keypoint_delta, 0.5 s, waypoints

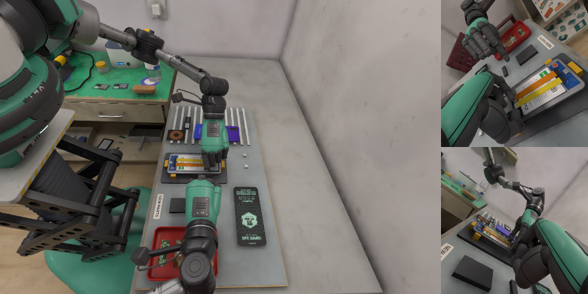R -30 469 262, -2 77 64, -1 -64 77, 0, tips 21 44 80, 17 47 124, 6 44 74, -10 40 66, -22 39 60. L -7 498 372, 1 100 -3, -4 3 100, 7, tips 18 -32 106, 18 -63 108, 7 -44 71, -10 -40 62, -22 -41 56. Base. Camera 538, 5 75 66, 100 -6 0

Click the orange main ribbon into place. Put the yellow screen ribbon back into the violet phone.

R499500500t501500500i500501500m500500500r500500500l500500500 L499503505501499496501500505t500500500i499500500m499501503r500500503l501502503 B500500500
